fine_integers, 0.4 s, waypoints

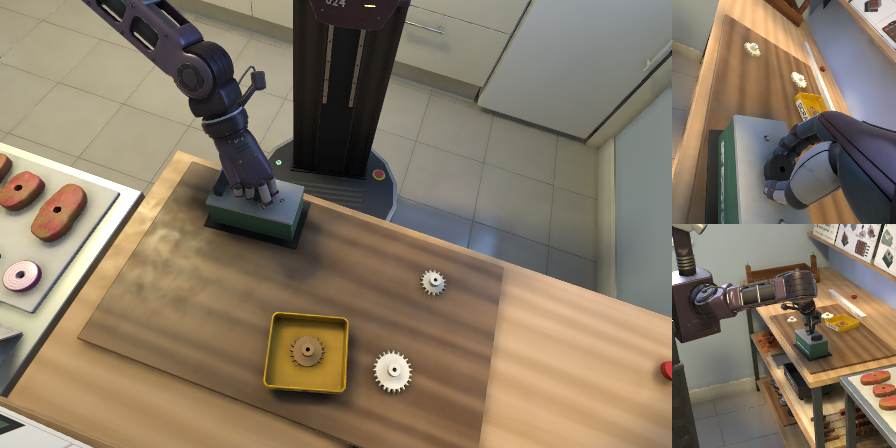R 459 -118 97, -1 -1 -100, 75 66 -2, 23, tips 12 22 104, 20 57 105, 5 58 105, -8 34 52, -17 34 46. Base. Camera 818 -14 665, -48 4 -88, -8 99 9
45936,-11842,9675,-12976,-28537,228,2335,1223,2179,10428,2004,5704,10492,516,5845,10513,-788,3402,5180,-1744,3408,4644,0,0,0

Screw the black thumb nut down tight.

46040,-11850,9657,-22599,-21786,52,835,1458,3975,9933,1896,4921,10315,499,5023,10285,-801,3392,4869,-1766,3386,4337,-9,12,0
